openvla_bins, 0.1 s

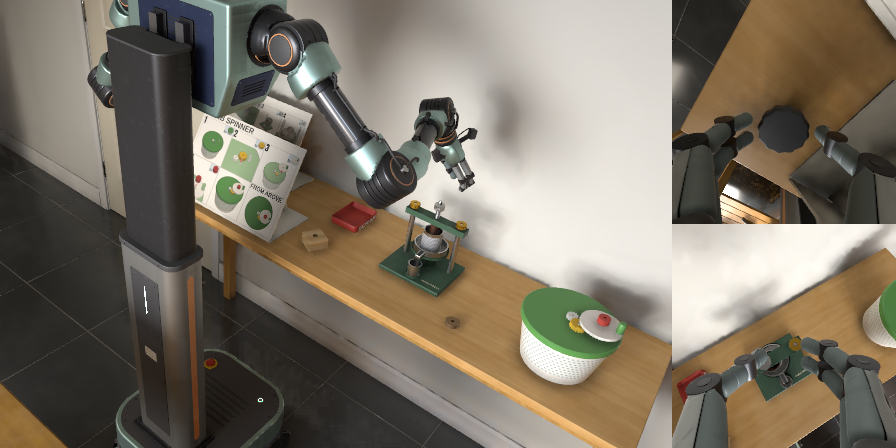R 328 -119 1608, 36 64 68, 41 54 -73, 36, tips 0 -27 145, 12 26 146, -12 26 146. L -544 -191 2081, -10 83 55, 99 9 4, 68, tips 0 43 145, 12 -42 146, -12 -42 146. Base. Camera 1862, 10 -83 -55

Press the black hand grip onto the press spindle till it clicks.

128 128 128 128 128 128 75 128 128 128 128 128 128 128 128 128 128 128 128 128 128 128 121 128 128 128 128 129 128 128 129 128 128 128 128
